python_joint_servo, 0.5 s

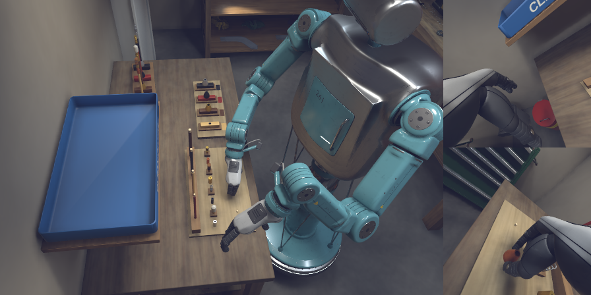R joints 25 20 -49 94 35 -56 -11, 411 -33 25, 0 1 -100, 56 83 1, 16, tips 15 23 124, 15 63 126, 6 44 74. L joints 43 17 -10 108 18 -106 15, 536 247 293, 0 0 -100, -100 0 0, 96, tips 15 12 123, 21 -106 124, 4 -106 125. Torso joints 396. Base. Camera 782 552 1104, -30 -56 -77, -90 43 4
right.servo_j([0.428, 0.354, -0.855, 1.641, 0.619, -0.975, -0.193])
right.gripper.move(0.016)
right.move_thumb(0.015, 0.023, 0.124)
right.move_index(0.015, 0.063, 0.126)
right.move_middle(0.006, 0.044, 0.074)
left.servo_j([0.746, 0.297, -0.176, 1.877, 0.310, -1.849, 0.259])
left.gripper.move(0.096)
left.move_thumb(0.015, 0.012, 0.123)
left.move_index(0.021, -0.106, 0.124)
left.move_middle(0.004, -0.106, 0.125)
torso.move(0.396)
base.move(0.000, 0.000, 0.000)

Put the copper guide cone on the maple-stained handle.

right.servo_j([0.447, 0.374, -0.842, 1.728, 0.623, -1.063, -0.151])
right.gripper.move(0.000)
right.move_thumb(0.016, 0.035, 0.122)
right.move_index(0.017, 0.052, 0.122)
right.move_middle(0.006, 0.044, 0.069)
left.servo_j([0.746, 0.297, -0.176, 1.879, 0.310, -1.850, 0.259])
